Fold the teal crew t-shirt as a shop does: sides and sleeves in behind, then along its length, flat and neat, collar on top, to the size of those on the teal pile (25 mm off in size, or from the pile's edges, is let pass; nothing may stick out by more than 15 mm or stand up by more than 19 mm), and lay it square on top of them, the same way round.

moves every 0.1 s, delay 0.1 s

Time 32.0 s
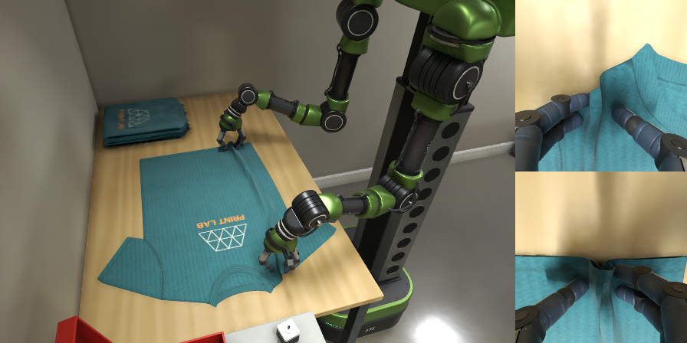C539 R474715559500600500592500540023t500480646i512519646m488521646e574682568 L519715413500600500402500481022t500518646i512481646m488475646e608682459

R501503500t500505500i500496501m500496501 L501503500t500494499i500505500m500504500
Rt500505500i500496501m500496501 Lt500494499i500505500m500504500
Rt500505500i500495500m500495500 L501502500t500494500i500505500m500504500
R501502501t500505500i500494500m500494500 Lt500495500i500505500m500504501
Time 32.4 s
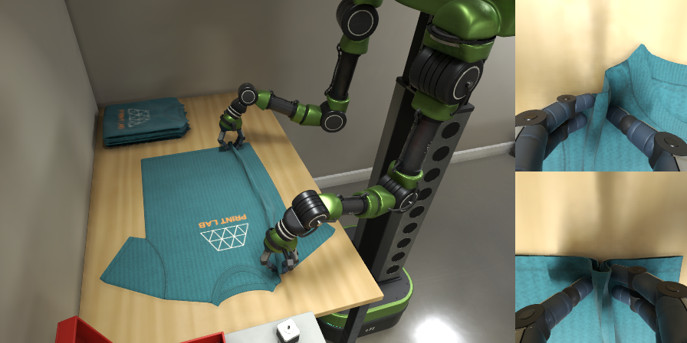C539 R474715559500600500592500540015t500484646i512516647m488517647e574682568 L519715413500600500402500481013t500513645i512486647m488479646e608682459

Rt500505500i500494500m500495500 Lt500495500i500505500m500504501
Rt500505500i500495500m500495500 L501503500t500494500i500505500m500504501
Rt500506500i500494500m500495500 Lt500494499i500506499m500505500
Rt500506500i500494500m500495500 L501503500t500496499i500506499m500505500
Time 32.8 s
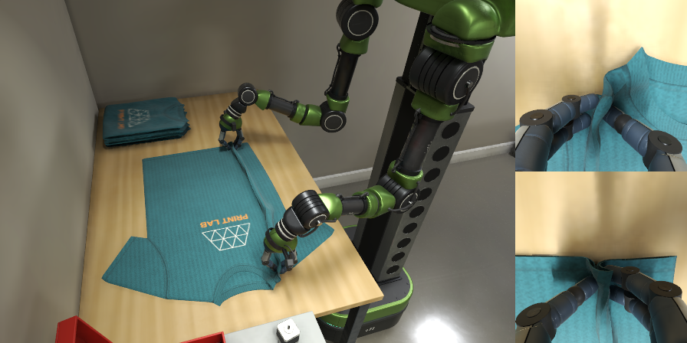C539 R474715559500600500592500540004t500489646i512510647m488511647e573682568 L519715413500600500402500481003t500508646i512490647m488484647e608682459

Rt500501499i500494499m500494499 Lt500499499i500502499m500505500
Ri500492499m500493499 L501503500m500505500
Ri500497499m500493499 Lm500506500
R501502500m500493499 L501502500t500492497i500506498m500505498
Rt500502499m500493499 Lt500480489i500516493m500514494
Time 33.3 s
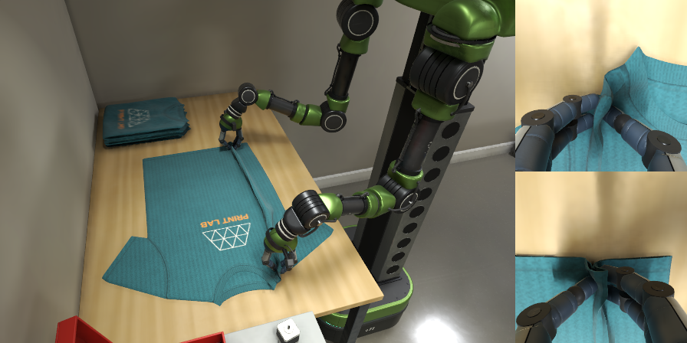C539 R474715559500600500592500540002t500488646i512506648m488507648e574682568 L519715413500600500402500481002t500509646i512490647m488488647e608682459

Rt500514494i500488495m500489495 Lt500469480i500525487m500522488
Rt500526486i500478489m500481489 L501503500t500467477i500528485m500525487
Rt500534477i500471483m500474483
Ri500473484m500474484
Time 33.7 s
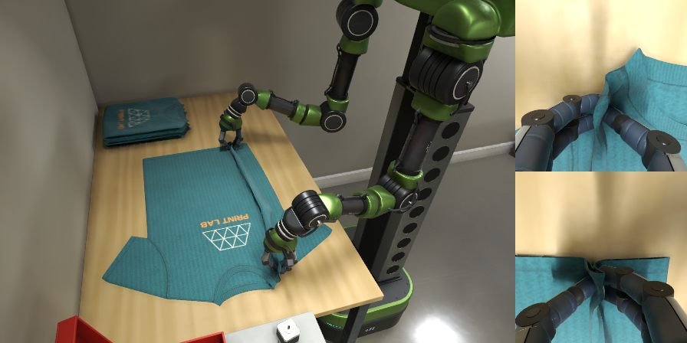C539 R474715559500600500592500540000t500488646i512505647m488505647e574682568 L519715413500600500402500481000t500507645i512490647m488489646e608682459

Rt500533479
R501502500
hold
hold
hold
hold
R501503500
hold
R501502500
L501503500
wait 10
R501503500
hold
R501502500
hold
hold
R500501500 L500501500
R498499500 L499499499
